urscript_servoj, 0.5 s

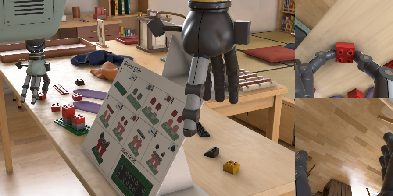R joints 39 137 -54 140 -60 18 75, 202 -503 1115, 1 -1 -100, 82 58 0, 126, tips 0 -75 145, 23 74 147, 0 74 147, -23 74 147. L joints 72 91 -123 86 -38 3 -54, 263 640 802, 1 0 -100, 77 63 1, 25, tips 0 24 144, 23 -89 140, 0 -19 145, -23 -86 142. Torso joints 836. Base. Camera -175 -981 1336, 47 82 -32, 87 -50 -1
servoj([0.6821, 2.3844, -0.9480, 2.4455, -1.0389, 0.3075, 1.3062]) # right
rq_move(0) # right
set_thumb([0.000, -0.075, 0.145]) # right
set_index([0.023, 0.074, 0.147]) # right
set_middle([0.000, 0.074, 0.147]) # right
set_ring([-0.023, 0.074, 0.147]) # right
servoj([1.2603, 1.5873, -2.1508, 1.5081, -0.6681, 0.0553, -0.9377]) # left
rq_move(204) # left
set_thumb([0.000, 0.024, 0.144]) # left
set_index([0.023, -0.089, 0.140]) # left
set_middle([0.000, -0.019, 0.145]) # left
set_ring([-0.023, -0.086, 0.142]) # left
set_torso([0.836])
set_base([0.000, 0.000, 0.0000])

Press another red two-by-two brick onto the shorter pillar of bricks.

servoj([1.2828, 1.6322, -2.1088, 1.5724, -0.7329, 0.0186, -0.9584]) # left
rq_move(234) # left
set_thumb([0.000, 0.004, 0.136]) # left
set_index([0.023, -0.079, 0.144]) # left
set_middle([0.000, 0.010, 0.132]) # left
set_ring([-0.023, -0.088, 0.140]) # left
set_base([0.000, 0.000, -0.0001])
